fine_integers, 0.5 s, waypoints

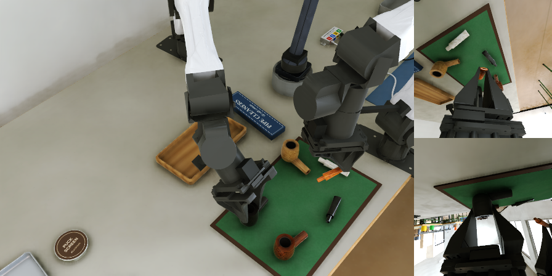R 399 149 37, 2 69 -72, -100 2 0, 36. L 233 256 98, 19 2 -98, 63 76 14, 13. Camera 782 394 772, -49 -44 -75, -63 78 -4
39936,14897,3655,-17561,17880,6994,3582,23306,25560,9794,10235,27806,1252,1325

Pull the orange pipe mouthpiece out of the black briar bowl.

39479,14770,3986,-17807,17850,6908,5543,24254,27286,10198,13122,25184,-40,843
